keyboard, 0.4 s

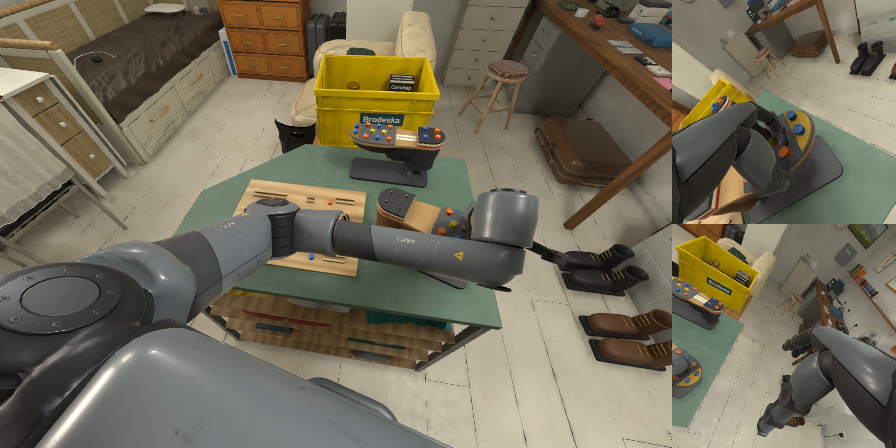R 477 86 230, 0 100 0, 36 0 93, 96, tips 17 -13 122, 29 106 123, 6 107 125, -18 107 121. L 294 471 307, 0 100 0, -48 0 -88, 7, tips 16 -28 108, 25 -59 109, 6 -44 68, -13 -42 61. Base. Head 21 53. Camera 1367, 0 79 61, 100 0 0

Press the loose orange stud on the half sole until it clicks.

L> r3 z2 thumb 1 -2 0 index 0 -3 0 middle 0 0 6 ring 0 1 5
